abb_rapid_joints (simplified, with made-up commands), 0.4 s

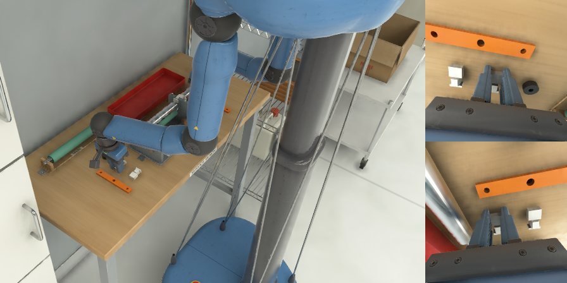R joints 11 -6 88 12 -84 -103, 383 -229 836, 0 21 -98, -100 0 0, 19. L joints 10 -4 86 12 -84 -102, 393 226 836, 0 -21 -98, 100 0 0, 19. Torso joints 838. Base. Camera -388 1014 1992, 35 -64 -68, -83 -55 9
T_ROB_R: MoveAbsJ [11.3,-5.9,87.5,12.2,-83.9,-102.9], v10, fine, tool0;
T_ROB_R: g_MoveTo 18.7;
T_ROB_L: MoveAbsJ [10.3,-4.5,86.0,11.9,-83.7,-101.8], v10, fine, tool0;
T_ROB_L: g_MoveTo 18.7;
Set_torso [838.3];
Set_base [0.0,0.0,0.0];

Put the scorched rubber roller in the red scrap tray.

T_ROB_R: MoveAbsJ [11.3,-6.0,87.4,12.1,-83.7,-102.9], v10, fine, tool0;
T_ROB_R: g_MoveTo 33.7;
T_ROB_L: g_MoveTo 33.7;
